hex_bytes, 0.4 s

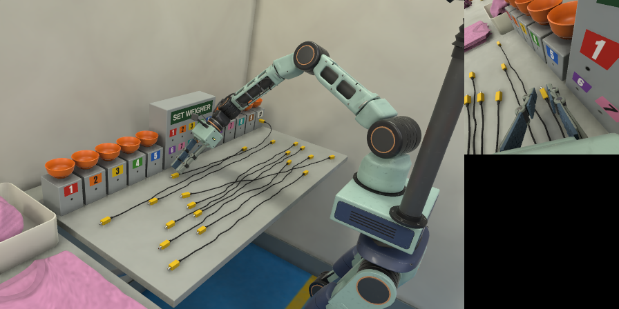R -119 651 1246, -58 71 -40, -56 1 83, 28. Camera 1518, 5 42 90, 99 -11 0

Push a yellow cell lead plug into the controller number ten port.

77881C895800800800CC3
